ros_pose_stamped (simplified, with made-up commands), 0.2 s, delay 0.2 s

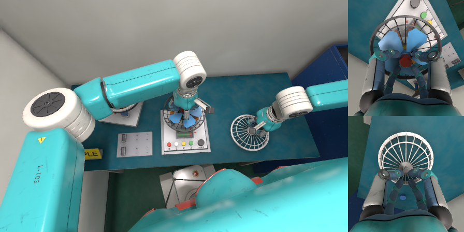R 268 -272 83, 0 0 -100, 88 -47 0, 19, tips 0 -16 123, 16 0 123, 0 16 123, -16 0 123. L 395 -7 162, -1 0 -100, -98 22 1, 39, tips 0 26 123, 26 0 123, 0 -26 123, -26 0 123. Base. Camera 168 91 694, 37 -9 -93, -29 -96 -2
right_pose: {position: {x: 0.2675, y: -0.2719, z: 0.0825}, orientation: {x: 0.858, y: 0.513, z: 0.000, w: 0.001}}
right_gripper: {position: 0.0190}
right_thumb: {thumb_x: 0.0000, thumb_y: -0.0163, thumb_z: 0.1230}
right_index: {index_x: 0.0162, index_y: 0.0000, index_z: 0.1227}
right_middle: {middle_x: 0.0000, middle_y: 0.0161, middle_z: 0.1231}
right_ring: {ring_x: -0.0165, ring_y: 0.0000, ring_z: 0.1232}
left_pose: {position: {x: 0.3949, y: -0.0070, z: 0.1623}, orientation: {x: 0.624, y: -0.781, z: -0.003, w: 0.001}}
left_gripper: {position: 0.0390}
left_thumb: {thumb_x: 0.0000, thumb_y: 0.0262, thumb_z: 0.1229}
left_index: {index_x: 0.0261, index_y: 0.0000, index_z: 0.1228}
left_middle: {middle_x: 0.0000, middle_y: -0.0262, middle_z: 0.1229}
left_ring: {ring_x: -0.0264, ring_y: 0.0000, ring_z: 0.1229}
base: {forward: 0.0000, left: 0.0000, turn_left: 0.000}

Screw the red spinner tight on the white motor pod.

right_gripper: {position: 0.0191}
right_thumb: {thumb_x: 0.0000, thumb_y: -0.0164, thumb_z: 0.1230}
right_index: {index_x: 0.0165, index_y: 0.0000, index_z: 0.1228}
right_middle: {middle_x: 0.0000, middle_y: 0.0165, middle_z: 0.1232}
right_ring: {ring_x: -0.0166, ring_y: 0.0000, ring_z: 0.1231}
left_pose: {position: {x: 0.3952, y: -0.0066, z: 0.1621}, orientation: {x: 0.889, y: -0.457, z: -0.002, w: -0.001}}
left_gripper: {position: 0.0175}
left_thumb: {thumb_x: 0.0000, thumb_y: 0.0173, thumb_z: 0.1200}
left_index: {index_x: 0.0137, index_y: 0.0000, index_z: 0.1188}
left_middle: {middle_x: 0.0000, middle_y: -0.0136, middle_z: 0.1189}
left_ring: {ring_x: -0.0137, ring_y: 0.0000, ring_z: 0.1189}
base: {forward: 0.0000, left: 0.0000, turn_left: 0.001}
